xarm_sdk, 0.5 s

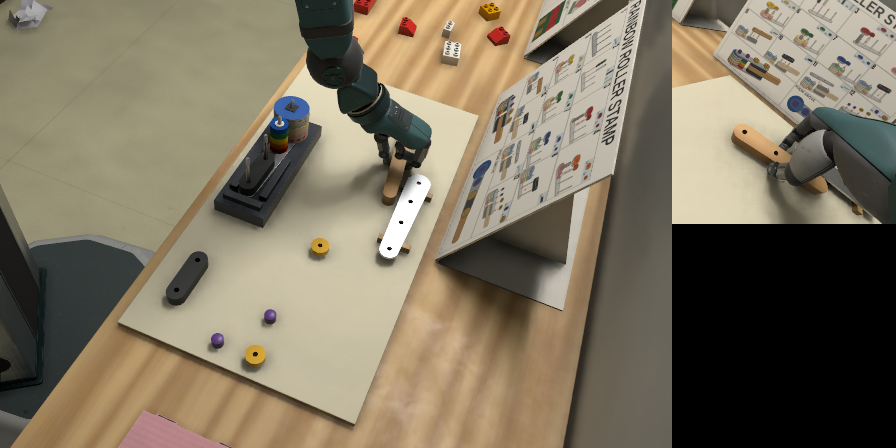R 630 -134 27, 8 16 -98, 88 -48 0, 9, tips 15 30 124, 16 63 125, 6 43 68. Base. Camera 289 -805 763, 22 59 -78, 97 -24 10
arm.set_servo_cartesian([629.5, -133.9, 26.9, -179.9, -10.2, 61.1])
arm.set_gripper_position(76)
arm.move_thumb(15.3, 29.8, 124.2)
arm.move_index(16.0, 63.3, 125.1)
arm.move_middle(6.4, 43.4, 68.3)
base.move(0.0, 0.0, 0.0)

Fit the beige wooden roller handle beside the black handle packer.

arm.set_servo_cartesian([629.7, -133.7, 27.4, -179.7, -5.1, 68.0])
arm.set_gripper_position(71)
arm.move_thumb(15.4, 29.0, 124.0)
arm.move_index(15.9, 64.6, 125.1)
arm.move_middle(6.4, 43.5, 67.9)
base.move(0.2, 0.0, 0.0)
